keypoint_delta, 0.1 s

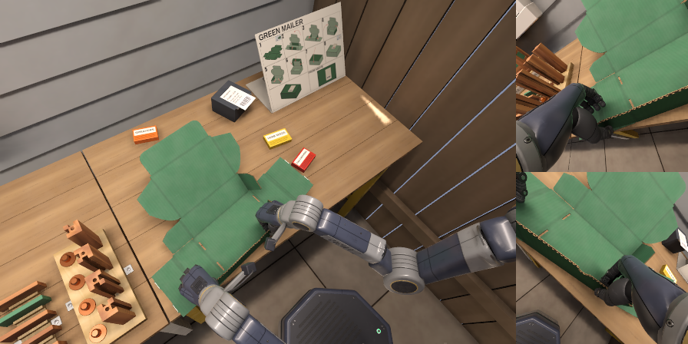R 96 850 295, 16 98 -14, -73 21 65, 0, tips 15 39 124, 17 52 126, 5 52 124, -13 50 122, -27 50 110. L -82 853 145, 6 100 7, 78 0 -62, 41, tips 15 -19 125, 21 -75 125, 4 -75 125, -13 -75 121, -27 -78 110. Base. Camera 896, 6 86 51, 100 -7 0

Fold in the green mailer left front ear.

R500505502501499499502500500t503529486i502483492m500497499r501495498l500500500 L483500535495501493507500506t500500500l500500500 B500500500
